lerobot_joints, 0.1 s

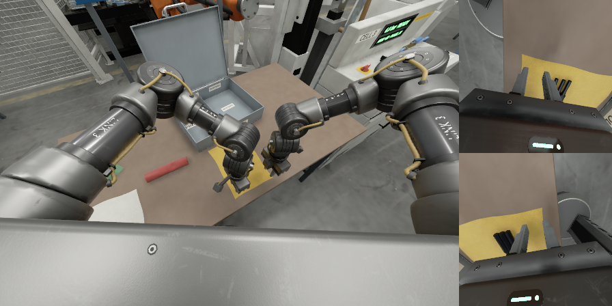R joints 92 19 -123 115 -59 -12 61, 417 -160 881, 0 0 -100, -85 -52 0, 30. L joints 85 -8 -115 107 -69 -12 145, 347 -14 875, 0 1 -100, 86 51 0, 30. Torso joints 811. Base. Head 2 58. Camera 119 2 1492, 53 2 -85, 4 -100 0
{"right_j1.pos": 91.5, "right_j2.pos": 18.9, "right_j3.pos": -123.3, "right_j4.pos": 115.2, "right_j5.pos": -59.2, "right_j6.pos": -12.1, "right_j7.pos": 61.1, "right_grip.pos": 27, "left_j1.pos": 84.9, "left_j2.pos": -7.9, "left_j3.pos": -114.7, "left_j4.pos": 107.5, "left_j5.pos": -68.7, "left_j6.pos": -11.8, "left_j7.pos": 145.1, "left_grip.pos": 27, "t1.pos": 810.6, "forward.pos": 0.0, "left.pos": 0.0, "turn_left.pos": 0.0, "pan.pos": 2.1, "tilt.pos": 58.0}

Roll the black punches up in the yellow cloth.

{"right_j1.pos": 88.7, "right_j2.pos": 17.7, "right_j3.pos": -123.9, "right_j4.pos": 112.1, "right_j5.pos": -58.0, "right_j6.pos": -13.4, "right_j7.pos": 58.2, "right_grip.pos": 27, "left_j1.pos": 82.4, "left_j2.pos": -9.6, "left_j3.pos": -115.7, "left_j4.pos": 105.0, "left_j5.pos": -68.4, "left_j6.pos": -13.3, "left_j7.pos": 146.4, "left_grip.pos": 27, "t1.pos": 810.7, "forward.pos": 0.0, "left.pos": 0.0, "turn_left.pos": 0.0, "pan.pos": 2.2, "tilt.pos": 58.1}
